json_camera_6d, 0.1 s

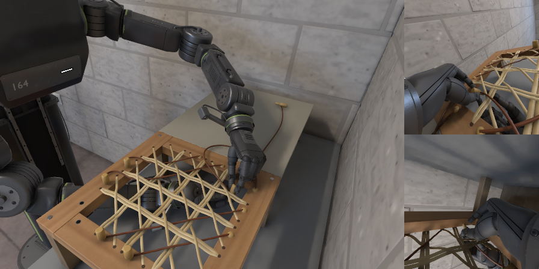R 52 133 518, 57 -32 -76, 82 28 49, 6, tips 13 26 105, 13 53 106, 5 36 62, -8 34 55, -18 33 50. L 69 106 502, -22 97 11, -43 -20 88, 2, tips 13 -29 104, 14 -50 105, 5 -38 52, -9 -36 47, -18 -35 43. Base. Camera 1261, 3 -83 -56
{"right": {"position": [0.052, 0.133, 0.518], "rotation": [-0.056, 0.906, -0.420, 0.823, 0.280, 0.494], "gripper": 0.006, "thumb": [0.013, 0.026, 0.105], "index": [0.013, 0.053, 0.106], "middle": [0.005, 0.036, 0.062], "ring": [-0.008, 0.034, 0.055], "little": [-0.018, 0.033, 0.050]}, "left": {"position": [0.069, 0.106, 0.502], "rotation": [-0.875, -0.148, -0.460, -0.429, -0.202, 0.880], "gripper": 0.002, "thumb": [0.013, -0.029, 0.104], "index": [0.014, -0.050, 0.105], "middle": [0.005, -0.038, 0.052], "ring": [-0.009, -0.036, 0.047], "little": [-0.018, -0.035, 0.043]}, "base": [0.000, 0.000, 0.000]}

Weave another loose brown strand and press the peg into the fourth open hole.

{"right": {"position": [0.054, 0.134, 0.511], "rotation": [-0.044, 0.905, -0.423, 0.830, 0.269, 0.490], "gripper": 0.006, "thumb": [0.013, 0.026, 0.105], "index": [0.013, 0.053, 0.106], "middle": [0.005, 0.036, 0.062], "ring": [-0.008, 0.034, 0.055], "little": [-0.018, 0.033, 0.050]}, "left": {"position": [0.069, 0.106, 0.502], "rotation": [-0.875, -0.148, -0.460, -0.429, -0.202, 0.881], "gripper": 0.000, "thumb": [0.014, -0.036, 0.102], "index": [0.015, -0.041, 0.102], "middle": [0.005, -0.038, 0.052], "ring": [-0.009, -0.035, 0.047], "little": [-0.018, -0.035, 0.043]}, "base": [0.000, 0.000, 0.000]}
